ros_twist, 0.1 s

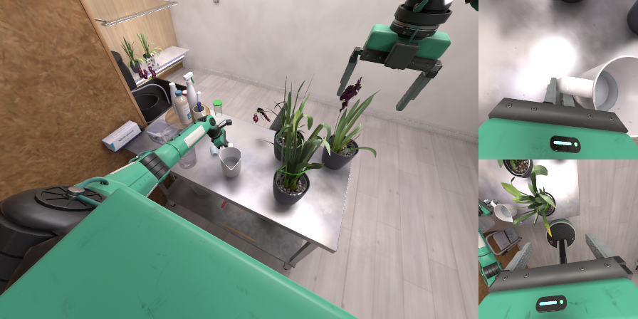R 576 -50 617, 0 0 -100, 0 -100 0, 110. L 715 405 93, 27 -44 -86, -85 -52 0, 9. Camera 126 38 839, 56 29 -77, 46 -89 0

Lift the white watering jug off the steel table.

right_twist: {linear: {x: 0.000, y: 0.000, z: 0.000}, angular: {x: 0.00, y: 0.00, z: 0.00}}
right_gripper: {position: 0.110}
left_twist: {linear: {x: 0.000, y: 0.000, z: 0.000}, angular: {x: 0.00, y: 0.00, z: 0.00}}
left_gripper: {position: 0.000}
